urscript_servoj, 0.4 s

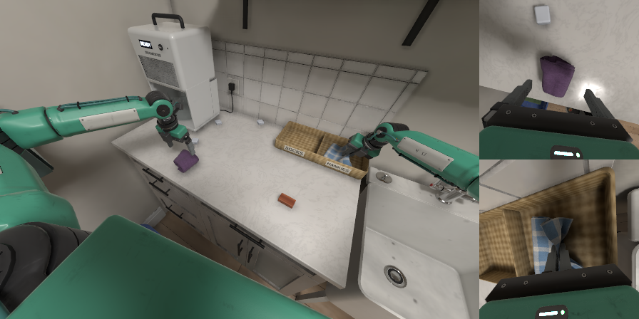R joints 84 31 -98 58 -80 53 35, 824 -227 38, 32 29 -90, -13 -93 -35, 4. L joints 102 79 -107 112 87 -78 30, 514 454 108, 11 -2 -99, -6 -100 1, 108. Torso joints 698. Base. Head 22 46. Camera 131 31 574, 64 26 -72, 37 -93 0
servoj([1.4691, 0.5352, -1.7090, 1.0104, -1.4047, 0.9316, 0.6040]) # right
rq_move(245) # right
servoj([1.7770, 1.3761, -1.8721, 1.9524, 1.5218, -1.3577, 0.5164]) # left
rq_move(5) # left
set_torso([0.698])
set_base([0.000, 0.000, 0.0000])
set_head([0.3841, 0.8034])

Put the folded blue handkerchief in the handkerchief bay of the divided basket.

servoj([1.4441, 0.5516, -1.6876, 1.0054, -1.3799, 0.9139, 0.5592]) # right
rq_move(204) # right
set_base([0.000, 0.000, -0.0004])
set_head([0.3817, 0.8031])
